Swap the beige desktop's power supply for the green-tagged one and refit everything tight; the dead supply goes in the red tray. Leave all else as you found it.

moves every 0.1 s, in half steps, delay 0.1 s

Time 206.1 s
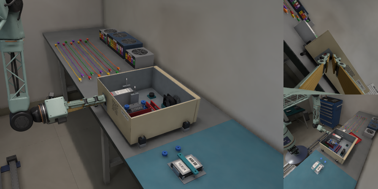C532 R458655487588500548530422445013e382538464

R500500500431500461500
R500500500431500461500
R500500500431500461500
R500500500429500460500
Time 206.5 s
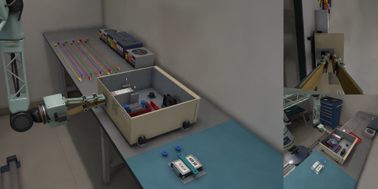C532 R458655487587500549503400494013e383538464

R500500500430500458500
R500500500431500461500
R500500500431500461500
R500500500431500461500
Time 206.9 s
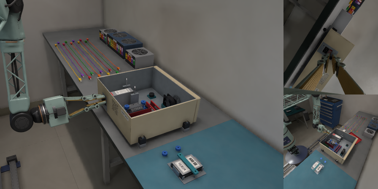C532 R458655487587500549475414544013e383539464

R500500500431500461500
R500500500429500460500
R500500500429500460500
R500500500431500461500
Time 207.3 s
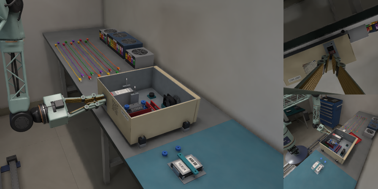C532 R458655487587500549456458579013e382538464

R500500500440500466500
R500500500465500479500
hold
hold
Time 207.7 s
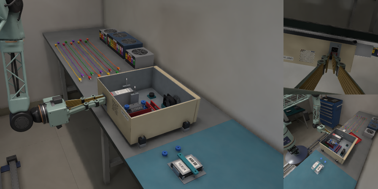C532 R458655487587500549451505587013e382539464

R500500500530500517510
R500500500558500533506
R500502500571500540500
R499502502573500540500
